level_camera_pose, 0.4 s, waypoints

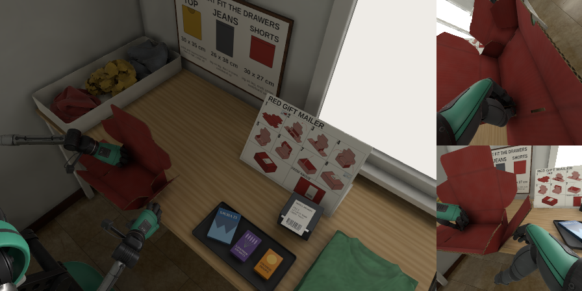R -266 1026 567, -38 72 59, 70 -19 69, 90, tips 15 -5 124, 21 101 125, 4 99 125, -12 99 122, -27 98 106. L -388 1053 810, 15 90 40, -95 1 33, 0, tips 16 -37 123, 21 -49 124, 4 -50 124, -12 -50 120, -27 -57 108. Base. Camera 1854, 1 76 65, 100 -1 0
R433757392462572559570481569090t500500500i500500500m500500500r500500500l500500500 L403763453515590540405501533000t500500500i500500500m500500500r500500500l500500500 B500500500

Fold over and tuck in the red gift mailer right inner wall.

R430755397484581557583479552081t500505500i500495500m500495500r500496500l500498501 L402766452514591540405500533000t505463479i498521488m501509495r499501500 B499500500
